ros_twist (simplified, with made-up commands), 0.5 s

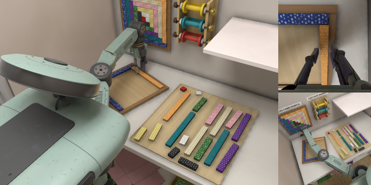R 860 254 49, 0 0 -100, 95 -31 0, 35. Base. Camera -198 -526 939, 62 47 -63, 56 -82 -6

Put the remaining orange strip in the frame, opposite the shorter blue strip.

twist: {linear: {x: -0.049, y: -0.169, z: 0.032}, angular: {x: 0.00, y: -0.01, z: -0.69}}
gripper: {position: 0.035}
cmd_vel: {linear: {x: 0.000, y: 0.000}, angular: {z: 0.000}}
